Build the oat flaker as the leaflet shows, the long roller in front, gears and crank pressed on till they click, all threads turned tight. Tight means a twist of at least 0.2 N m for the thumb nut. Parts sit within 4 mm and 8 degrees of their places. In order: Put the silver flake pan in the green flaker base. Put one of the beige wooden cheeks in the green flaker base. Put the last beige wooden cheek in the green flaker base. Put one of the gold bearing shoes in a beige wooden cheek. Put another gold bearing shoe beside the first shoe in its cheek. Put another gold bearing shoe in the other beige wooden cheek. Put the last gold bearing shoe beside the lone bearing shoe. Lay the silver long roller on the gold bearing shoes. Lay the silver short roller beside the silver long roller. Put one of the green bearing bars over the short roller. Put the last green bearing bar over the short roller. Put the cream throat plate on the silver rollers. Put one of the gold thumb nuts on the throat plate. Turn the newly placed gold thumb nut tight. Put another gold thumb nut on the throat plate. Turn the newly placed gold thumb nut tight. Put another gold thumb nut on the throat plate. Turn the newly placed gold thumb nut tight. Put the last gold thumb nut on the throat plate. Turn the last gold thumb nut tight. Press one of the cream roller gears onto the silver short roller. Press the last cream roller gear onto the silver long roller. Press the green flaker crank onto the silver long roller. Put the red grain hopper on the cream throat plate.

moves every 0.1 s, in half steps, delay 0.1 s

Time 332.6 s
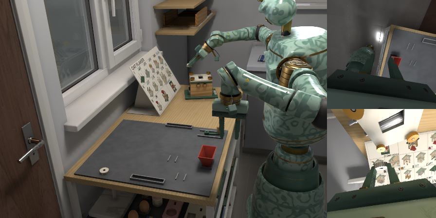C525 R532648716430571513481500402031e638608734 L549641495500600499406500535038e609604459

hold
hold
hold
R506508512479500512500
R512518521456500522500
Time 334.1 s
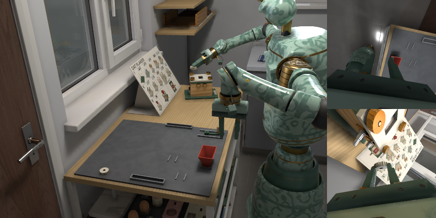C525 R538656727416544468490430430031e651605733 L549641494500600500406500535038e609604459

R515522524437486507500
R516530519436482505500
R511536508436478502500
R502538497443478499500e405566486
R492532487461484498500
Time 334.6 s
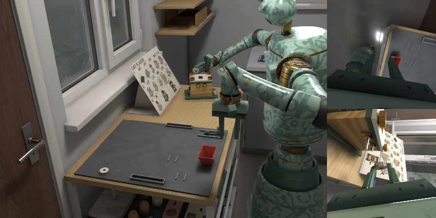C525 R542664732422512438501402480031e635616733 L549641494500600500406500535038e609604459

R488518483481490498500
R495508486491494498500
R499502494
R501500498500500500500
R500500500
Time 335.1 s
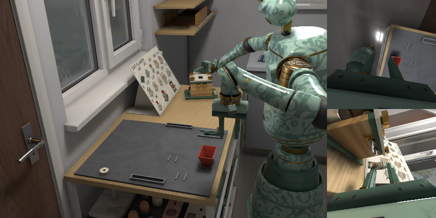C525 R541669730428500431500400500031e624625730 L549641494500600500406500535038e609604459

hold
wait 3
R502500501
hold
R502500501
hold
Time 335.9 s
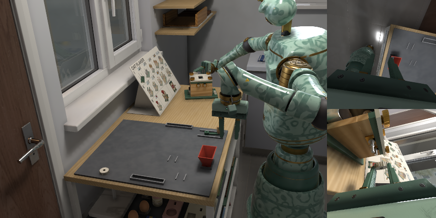C525 R541669730428500431501400500031e624625730 L549641494500600500406500535038e609604459

hold
R505506486500498497500
R508512473499498494500
R506508472
R502502474
R501500486
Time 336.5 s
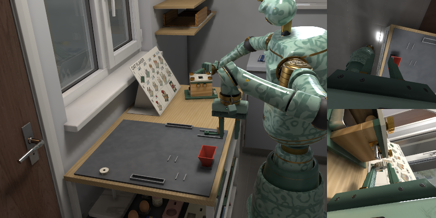C525 R542671726428501430498400500031e626624731 L549641494500600500406500535038e609604459

hold
R500500500500498500500
hold
hold
hold
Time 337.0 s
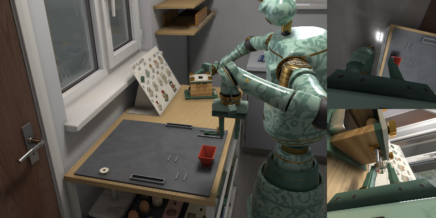C525 R542671724429502430498400500031e627623731 L549641494500600500406500535038e609604459

R501498498
R501500496
R502500491
R501500488
R501498488
R500498490
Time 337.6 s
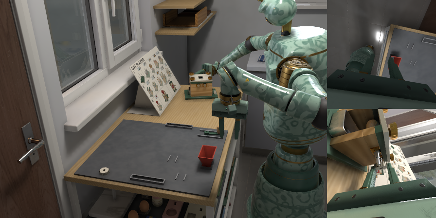C525 R542671722429502430498400500031e628623731 L549641494500600500406500535038e609604459

R500498490
R501498488
R501498488
R501498488
R500498487
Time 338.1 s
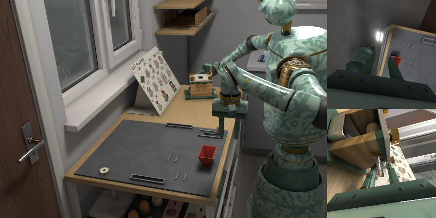C525 R542671719429502430498400500031e629622732 L549641494500600500406500535038e609604459

R500498500
hold
hold
hold
hold
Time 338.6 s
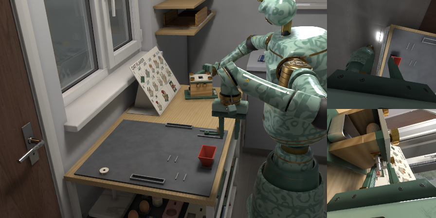C525 R542671719429502430498400500031e629622732 L549641494500600500406500535038e609604459

hold
R500498487
R500498477
R500498477
hold
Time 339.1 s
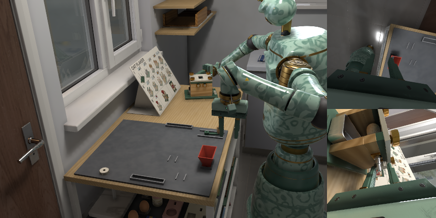C525 R542671719428502431498400500031e631621732 L549641495500600499406500535038e609604459

hold
R497498490
R498498499
R498498506
R499498512
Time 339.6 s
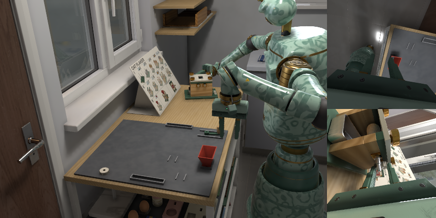C525 R542671719429502430498400500031e629622732 L549641494500600500406500535038e609604459

hold
hold
R501498498
R501498496
R502498494
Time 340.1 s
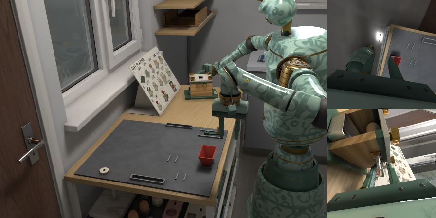C525 R542671720429502430498400500031e629623731 L549641494500600500406500535038e609604459

R501498496500500500514
hold
hold
hold
R503500502
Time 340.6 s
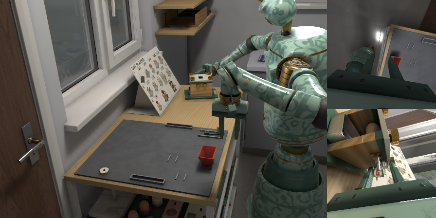C525 R542671719429502430498400500045e629622732 L549641494500600500406500535038e609604459

R520500517
R534498531
R533490532503502500500
R517482528511504498500
R473482520530508493500
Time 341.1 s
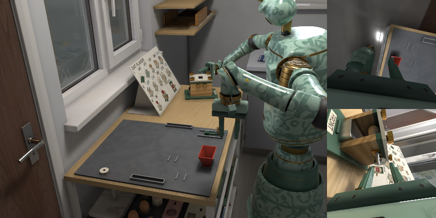C525 R548670725428503431497400498045e632621732 L549641495500600500406500535038e609605459

R430486517547512488503
R407488517556514485500
R404492511560512483500
R415490486559510482500
R429486461558508479500e472462501
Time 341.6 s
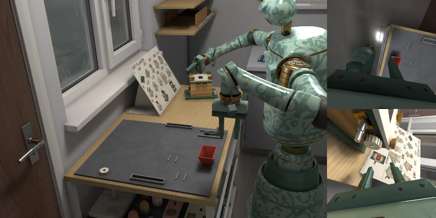C525 R527667729426542448484413454048e631614733 L549641494500600499406500535038e609604459

R448484443556504479500e468450499
R464482435553502480500
R479484429550500477500
R484484425551500476500
R487488425552498474500e428444473
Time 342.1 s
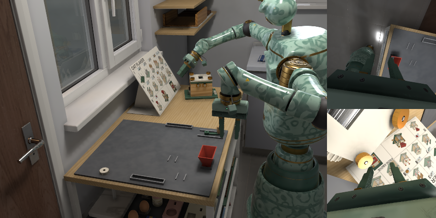C525 R516663711437574478471450418048e621601732 L549641494500600499406500535038e609604459

R489494422553496470500e407460460
R493506427548496469500e403470452
R495522446538498473500e413484452
R497528470524498481500e439490461
R500516490512498491500e473498482
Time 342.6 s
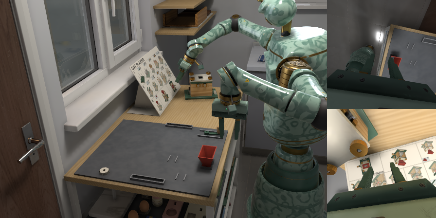C525 R514665693458590511468497405048e599590722 L549641494500600500406500535038e609605459

Re492498494
hold
hold
hold
hold
B501502502
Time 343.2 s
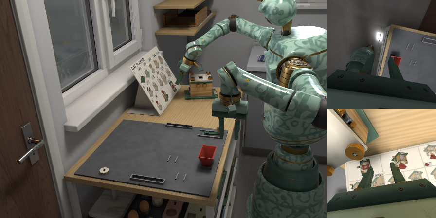C525 R514666693459590514469500405048e595590719 L549641494500600500406500535038e609604459

B503512512
B506526527
B509539540
B511548549
B512552553
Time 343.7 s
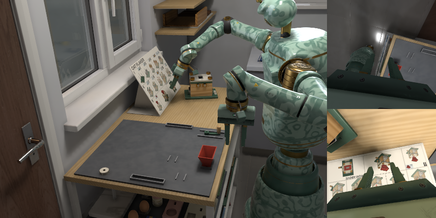C525 R503666673458590510476500403048e582590705 L552641477500600499404500528038e615604446

B512550551
B510544545
B508533534
B505519519
B503509509
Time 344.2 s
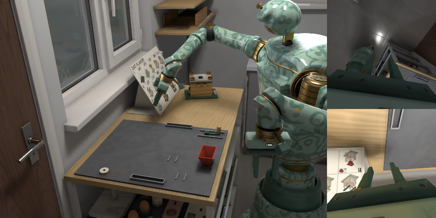C525 R481666619457590503494501400048e552590665 L565641436500600500401500510038e633604418

B506510512
B511519523
B516529533
B519536541
B521540546
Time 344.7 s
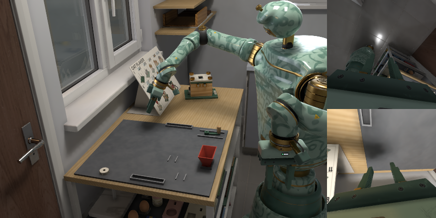C525 R473666600457590499501500400048e542590651 L570641424500600499400500503038e638604409

B521540546
B521539544
B518534538
B514525528
B508515517
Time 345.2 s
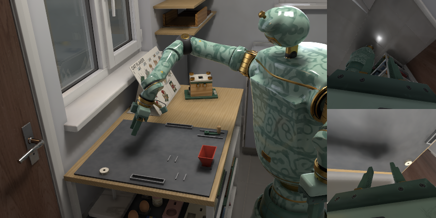C525 R460666549458590493517500402048e519590612 L584641391500600500401500487038e654604389

hold
hold
hold
hold
hold
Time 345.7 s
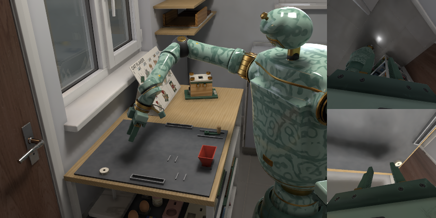C525 R458666541458590491520500402048e516590604 L588641387500600500401500484038e657604386

hold
hold
hold
hold
R486504485
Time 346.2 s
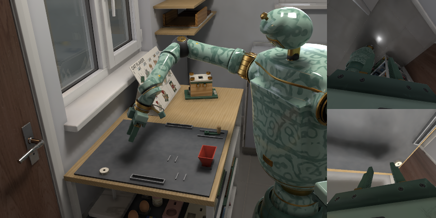C525 R458666541458590491520500402048e516590604 L588641386500600500401500484038e657604386

R468512469
R452518454
R442520444
R439522439
R439526439
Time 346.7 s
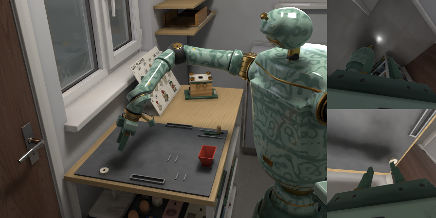C525 R447671530458591492520500402048e510593592 L588641387500600500401500484038e657604386

R441532443500500500500
R446536452
R464538471
R483536490
R492522497
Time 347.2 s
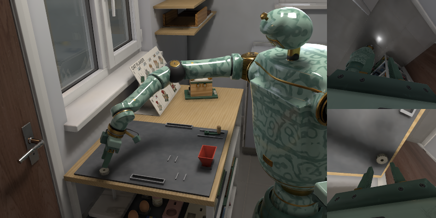C525 R434680518459591492520501402048e507605570 L588641386500600500401500484038e657604386

hold
hold
hold
R498512499
R496526495498500499500
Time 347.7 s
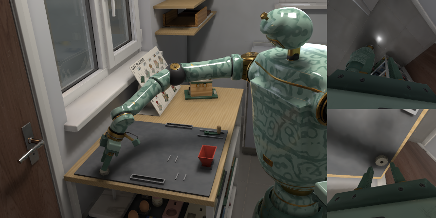C525 R433683517458590492520500402048e507608568 L588641387500600500401500484038e657604386

R496526495
R494520498
R496510499
hold
hold
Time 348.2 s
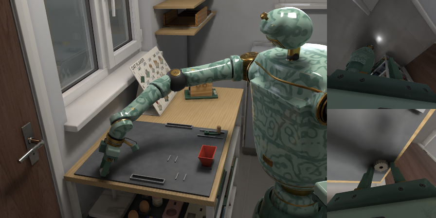C525 R432688516459591491521500402048e507613564 L588641387500600500401500484038e657604386

R500498503500500500460
R500498503500500500460
R500498500500500500460
R500500500500500500490
R503496500500500500490
R508478503500500500490
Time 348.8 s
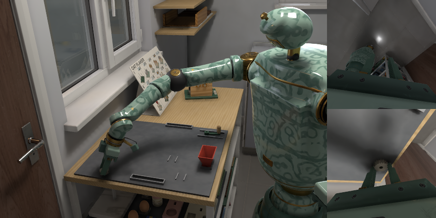C525 R432688516459591491521500402033e507613564 L588641387500600500401500484038e657604386

R514460508
R531450526
R548454546500500500500
R560458560
R565466567e519448594
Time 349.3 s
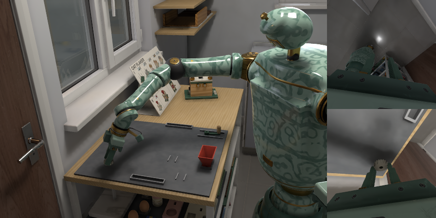C525 R438679522458590491520500402033e507603577 L588641386500600500401500484038e657604386

R567470568
R567470571501500498500
R564472568
R560474563
R550480553
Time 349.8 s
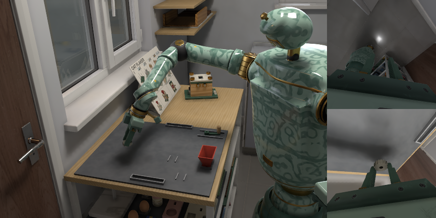C525 R456670540458590491521500402033e514592603 L588641387500600500401500484038e657604386

R536486539e527508548
R519492522
R507498508500500500500
hold
hold
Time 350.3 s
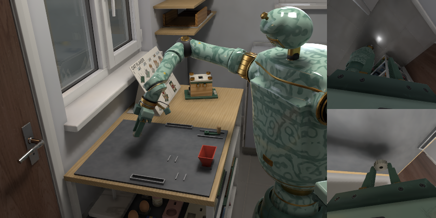C525 R464666549459591491521500402033e520592614 L588641387500600500401500484038e657604386

hold
B497496497
B492488491
B487479485
B483472480
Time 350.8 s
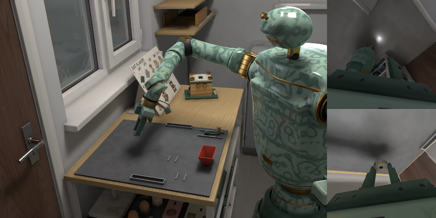C525 R465666553459591492519500402033e522592618 L587641389500600500401500485038e656604388

B479466476
B476463473
B475461471
B475461472
R500498500 B477463474
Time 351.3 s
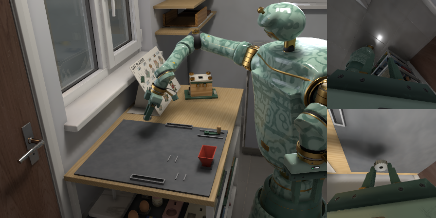C525 R474666590458591495510500401033e537592649 L580641416500600500400500494038e649604407

B480467477
B483474481
B488481486
B494489492
B497494496
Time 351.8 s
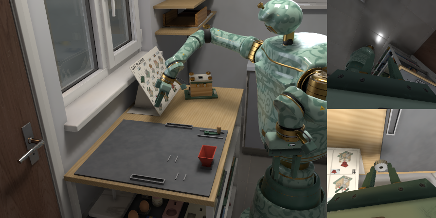C525 R485666621457591498502499400033e552592674 L576641438500600499400500502038e644604424

B496491494
B493482489
B490473483
B487466478
B484461474
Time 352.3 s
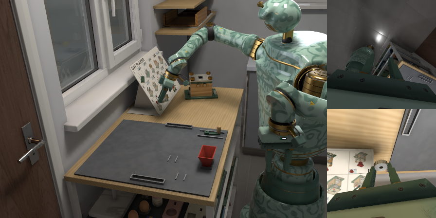C525 R489666635458591501498500400033e559592686 L574641449500600500400500506038e641604433

B483457472
B482456472
B483459473
B485462475
B488468480
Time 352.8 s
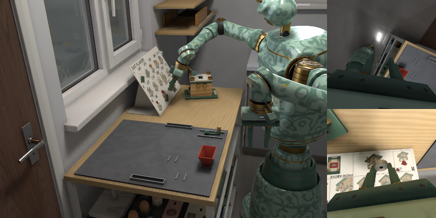C525 R504666675458591505488499401033e578592717 L568641481500600499401500517038e634604457

B491476485
B494485490
hold
hold
hold
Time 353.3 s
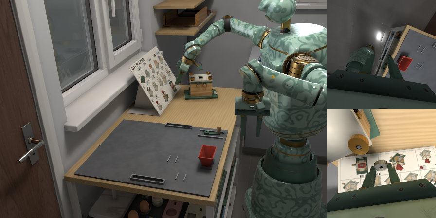C525 R513666693458591507483499401033e589592732 L567641496500600499402500522038e631604469

hold
hold
hold
hold
hold
